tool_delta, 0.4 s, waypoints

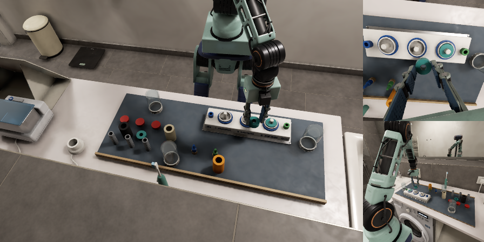R 186 782 554, 0 100 -2, 100 0 9, 39. Base. Camera 914, -8 81 58, 100 9 0

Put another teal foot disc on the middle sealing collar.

R541492503500501500494 B500499500
